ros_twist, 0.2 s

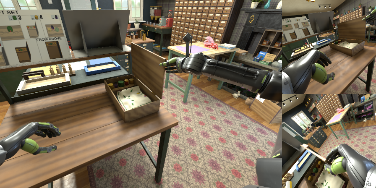R 617 -440 304, 84 41 -36, 39 -91 -14, 12, tips 15 34 124, 21 61 125, 4 61 125, -12 61 121, -28 59 110. L 480 93 176, 16 -54 -83, -89 29 -35, 31, tips 15 -24 124, 21 -69 125, 4 -70 125, -12 -70 121, -27 -72 109. Base. Head -28 34. Camera 100 -32 550, 73 -39 -56, -47 -88 1

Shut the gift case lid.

right_twist: {linear: {x: -0.001, y: 0.047, z: 0.000}, angular: {x: -0.23, y: -0.07, z: 0.00}}
right_gripper: {position: 0.014}
right_thumb: {thumb_x: -0.001, thumb_y: -0.009, thumb_z: -0.002}
right_index: {index_x: 0.000, index_y: 0.007, index_z: 0.001}
right_middle: {middle_x: 0.000, middle_y: 0.000, middle_z: 0.000}
right_ring: {ring_x: 0.000, ring_y: 0.007, ring_z: 0.000}
right_little: {little_x: 0.000, little_y: 0.003, little_z: 0.000}
left_twist: {linear: {x: 0.000, y: 0.000, z: 0.000}, angular: {x: 0.00, y: 0.00, z: 0.00}}
left_gripper: {position: 0.031}
left_thumb: {thumb_x: 0.000, thumb_y: 0.000, thumb_z: 0.000}
left_index: {index_x: 0.000, index_y: 0.000, index_z: 0.000}
left_middle: {middle_x: 0.000, middle_y: 0.000, middle_z: 0.000}
left_ring: {ring_x: 0.000, ring_y: 0.000, ring_z: 0.000}
left_little: {little_x: 0.000, little_y: 0.000, little_z: 0.000}
cmd_vel: {linear: {x: 0.000, y: 0.000}, angular: {z: 0.00}}
head: {pan: 0.00, tilt: 0.00}
